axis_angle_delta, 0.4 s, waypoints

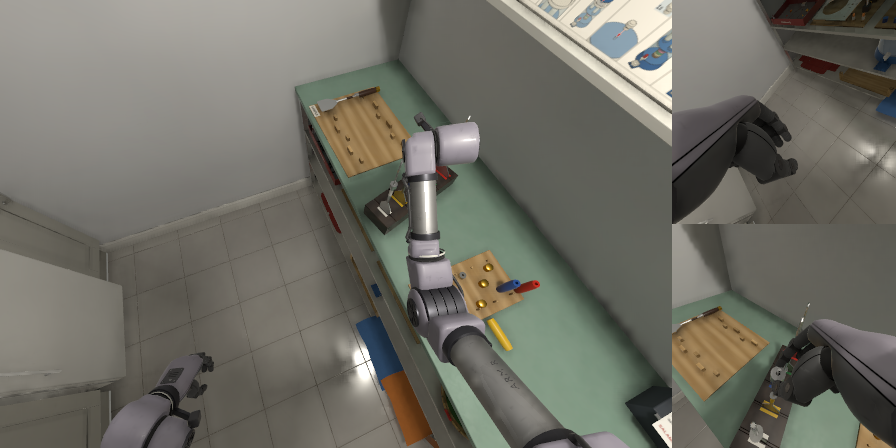R 671 -286 307, 32 29 -90, 57 -82 -6, 8, tips 14 30 124, 22 60 125, 5 45 63, -12 43 56, -28 40 51. L 195 337 73, -21 0 -98, -98 4 21, 26, tips 15 -26 124, 22 -68 126, 5 -68 126, -11 -40 66, -27 -38 59. Base. Camera 222 -7 851, 44 -5 -90, -11 -99 0

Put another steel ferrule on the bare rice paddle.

right position: 0.0 0.0 -5.5; rotation: -0.10 -0.99 -0.12 0.5; gripper: 0.0; thumb: 0.2 1.0 -0.2; index: -0.1 -1.0 -0.3; middle: 0.0 0.0 0.1; ring: 0.0 -0.1 0.1; little: 0.0 0.0 0.0
left position: 0.1 0.1 0.0; gripper: 2.7; thumb: 0.0 0.0 0.0; index: 0.0 0.0 0.0; middle: 0.0 0.0 0.0; ring: 0.0 0.0 0.0; little: 0.0 0.0 -0.1
base: 0.0 0.0 0.0
